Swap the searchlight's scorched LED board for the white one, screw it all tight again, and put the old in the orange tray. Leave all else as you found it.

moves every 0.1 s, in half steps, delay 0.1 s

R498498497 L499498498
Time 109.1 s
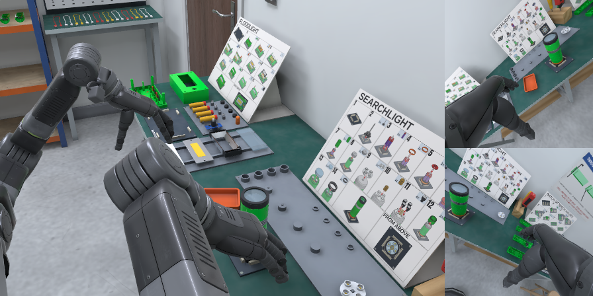C532 R500621357500600500596500528096t515488623i521606624m504606625r487607622l472604602e497584274 L451631465500600500404500472096t515512623i521394624m504394625r487393622l472396602e376639461

B502503503
B509511510
B517522519
B526534528
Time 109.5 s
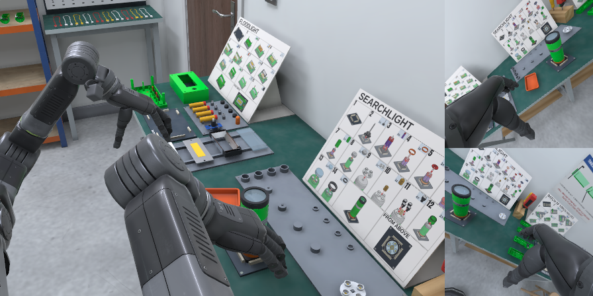C532 R501620363500600501595500531096t515488623i521606624m504606625r487607622l472604602e501584282 L449630470500600500405500469096t515512623i521394624m504394625r487393622l472396602e374640465

B531543535
L501502506 B536549540
B538552544
B538552544
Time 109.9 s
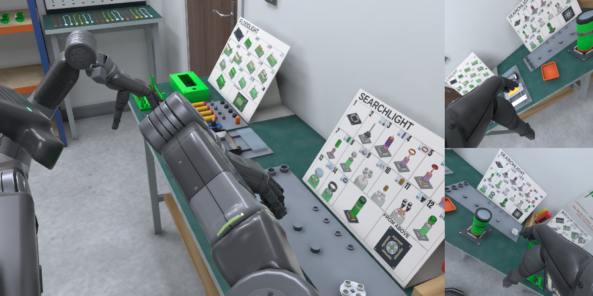C532 R504621394500600500592500539096t515488623i521606624m504606625r487607622l472604602e509584306 L442631495500600500408500461096t515512623i521394624m504394625r487393622l472396602e369640479

B535549541
B532543536
B526535529
B518524520
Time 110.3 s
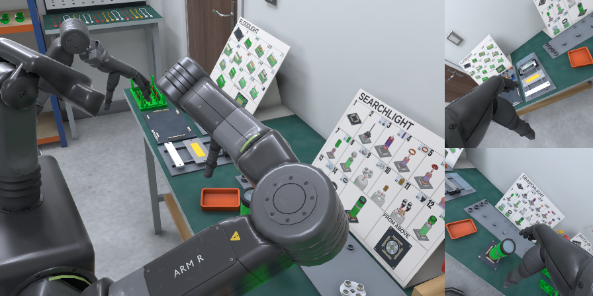C532 R503621432500600499586501550096t515488623i521606624m504606625r487607622l472604602e520584350 L429632525500600499414499450096t515512623i521394624m504394625r487393622l472396602e357639501

R501496490 B510513511
hold
hold
hold
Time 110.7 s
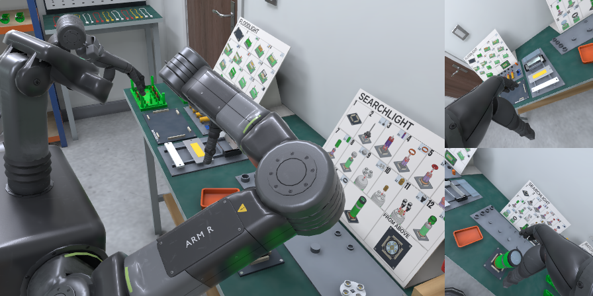C532 R502620437500600500585500552096t515488623i521606624m504606625r487607622l472604602e521584356 L427631529500600500415500448096t515512623i521394624m504394625r487393622l472396602e355639505

hold
hold
hold
hold
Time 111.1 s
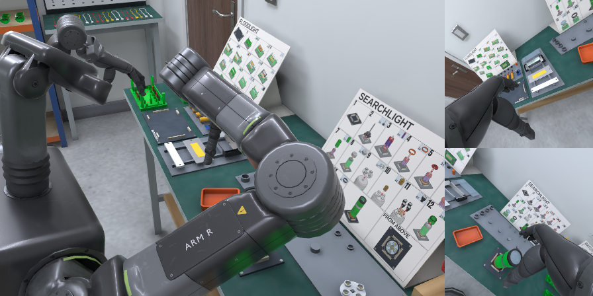C532 R502621438500600499585501552096t515488623i521606624m504606625r487607622l472604602e521584356 L427632529500600499415499448096t515512623i521394624m504394625r487393622l472396602e355639504

hold
hold
R499498498 L501498497
L503500498499502498500
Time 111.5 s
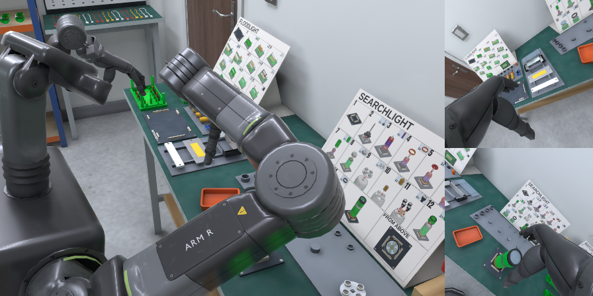C532 R502621437500600500585500552096t515488623i521606624m504606625r487607622l472604602e521584356 L427631529500600500415500448096t515512623i521394624m504394625r487393622l472396602e355639505

L507502496497504499500
L512502493497508499500e509506504
L517502490496510498500e515510505
L523504488495512496500e515512505
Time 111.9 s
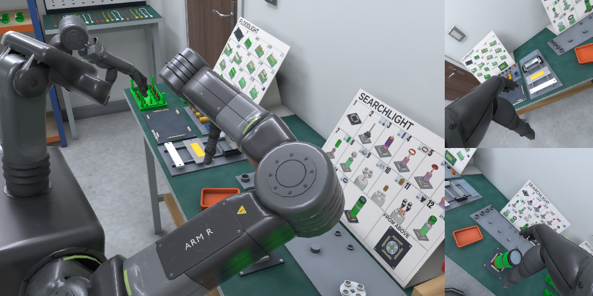C532 R502621437500600500585500552096t515488623i521606624m504606625r487607622l472604602e521584356 L429632528500600498413499451096t515512623i521394624m504394625r487393622l472396602e356639505

L527506486495514496500e515510505
L532508483495518496500e519510507
L535506481495520496500e524510509
L540504478495522496500e528508511
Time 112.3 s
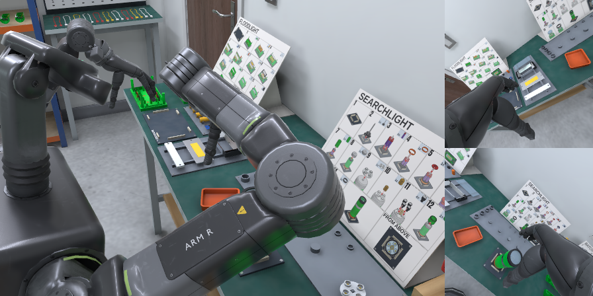C532 R502621437500600500585500552096t515488623i521606624m504606625r487607622l472604602e521584356 L436634525502600494407500463096t515512623i521394624m504394625r487393622l472396602e360641507

L545502475494524494500e530510510
L549502473494526494500e533506512
L551498469496526493500e538506512
L554496465496528493500
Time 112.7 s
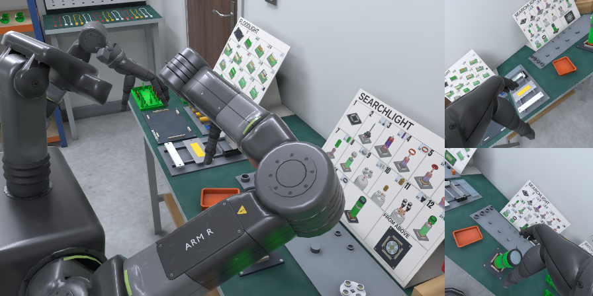C532 R502621437500600500585500552096t515488623i521606624m504606625r487607622l472604602e521584356 L445635520504599489402502480096t515512623i521394624m504394625r487393622l472396602e367642509

L554492462497530495500
L555490460497530495500e539488514
L557488458499530494500e539482514
L554486458500530496500e538478512
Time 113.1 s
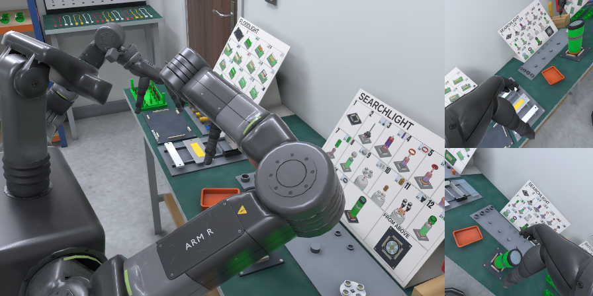C532 R502621437500600500585500552096t515488623i521606624m504606625r487607622l472604602e521584356 L457634513505599486400505501096t515512623i521394624m504394625r487393622l472396602e375640512

L550484455502530496500e538474512
L547480455502528496500e532470511
L546480456502526496500e534468510
L542478461503524498500e533464508
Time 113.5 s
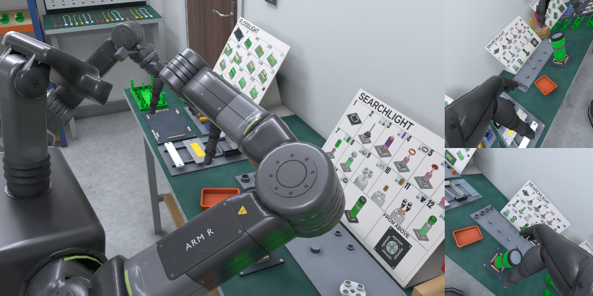C532 R502621437500600500585500552096t515488623i521606624m504606625r487607622l472604602e521584356 L467631504504599487402507521096t515512623i521394624m504394625r487393622l472396602e383634515

L537480461506522499500e529460506
L532480464506522499500e524458504
L527480467506518499500e523458503
L525482471507516500500e520458502
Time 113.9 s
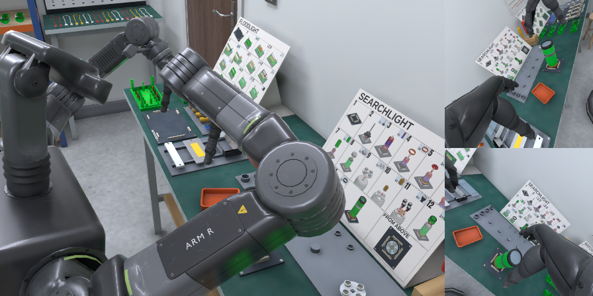C532 R502621437500600500585500552096t515488623i521606624m504606625r487607622l472604602e521584356 L474627498502600490407506536096t515512623i521394624m504394625r487393622l472396602e389626516

L522482475507514500500e519458500
L518482480507512500500e513460499
L513484483507510500500e508462498
L511486487507508500500e505464497
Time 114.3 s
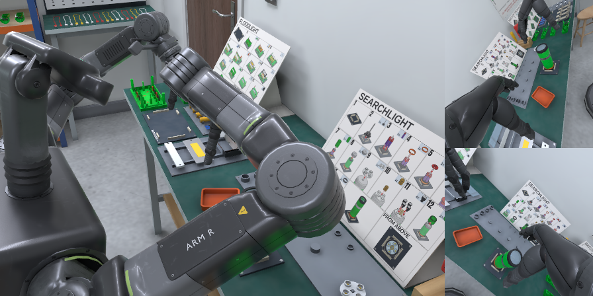C532 R502621437500600500585500552096t515488623i521606624m504606625r487607622l472604602e521584356 L478624494501600495410503544096t515512623i521394624m504394625r487393622l472396602e392617515

L507488489505506501500e505470497
L506488491505504501500e505474497
L505488492504504500500e501480497
L503490493e501480497
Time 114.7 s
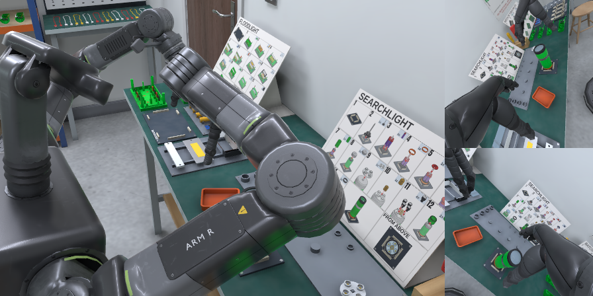C532 R502621437500600500585500552096t515488623i521606624m504606625r487607622l472604602e521584356 L479622493500600499412501547096t515512623i521394624m504394625r487393622l472396602e393612515

L502494496503502501500
hold
hold
hold
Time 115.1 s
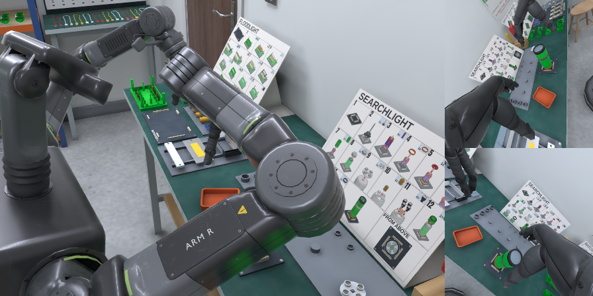C532 R502621437500600500585500552096t515488623i521606624m504606625r487607622l472604602e521584356 L480622493500600500412500548096t515512623i521394624m504394625r487393622l472396602e393610514

hold
hold
L500496496
L499496494
L499494494
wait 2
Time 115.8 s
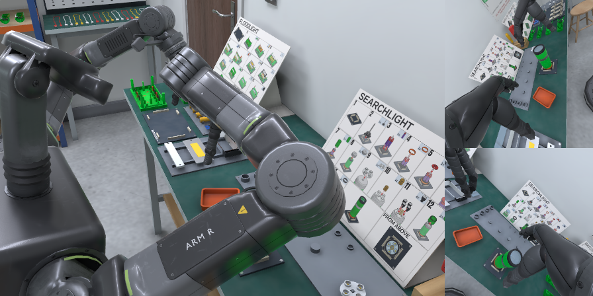C532 R502621437500600500585500552096t515488623i521606624m504606625r487607622l472604602e521584356 L480621492500600500412500548096t515512623i521394624m504394625r487393622l472396602e393610514

hold
R517498485505498504500t500502501i500498501m500497500r500497500l500498501 L507500481500504500500t500498501i500502501m500503500r500503500l500502501
R536498474510496508500t500508501i500492501m500492500r500492500l500494503 L516502465500510500500t500492501i500508501m500508500r500509500l500506503
R553498461516494514500t500511501i500489501m500488500r500488500l500492504 L525502449500516500500t500489501i500511501m500512500r500512500l500508504
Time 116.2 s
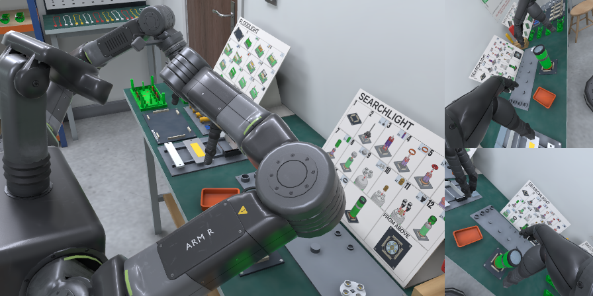C532 R503621437499600500585501553096t515488623i521605624m504606625r487606622l472604603e522585355 L480622492500600500413500549096t515512623i521395624m504394625r487394622l472396603e394610514

R562498455521492520500t500512500i500487500m500488500r500488500 L532502441500522500500t500488500i500513500m500512500r500512500
R570498450527490526500t500506500i500496500m500499500r500494500l500495502 L536504429500532500500t500495501i500501500m500501500r500505500l501504502e557494493
R575500447530488531500t500514501i500494501m500496500r500494500l501494503 L543506417500540500500t501477500i500510501m500506500r500505500l501505502e573494489
R575500447534488533500t500503500i500498500r500498500 L549508407500550500500t500497500i500503500m500504500e589490481
